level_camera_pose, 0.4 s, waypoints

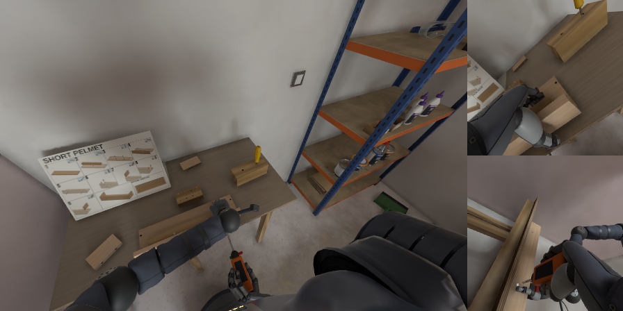R 19 733 124, -39 -3 92, -88 -26 -39, 35, tips 1 20 123, 21 68 125, 5 73 126, -13 76 121, -27 69 109. L -38 720 322, 0 100 0, 37 0 -93, 77, tips 15 -1 125, 21 -92 126, 4 -93 126, -13 -93 122, -27 -94 107. Base. Camera 1602, 0 72 69, 100 0 0
R505683281461497592412474461035t500500500i500500500m500500500r500500500l500500500 L491680331500600500537500407077t500500500i500500500m500500500r500500500l500500500 B500500500

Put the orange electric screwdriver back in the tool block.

R505683281460497592412474461020t502532490i500485495m500489496r501495499l500501500 L490667330500600500537500407077l499500500
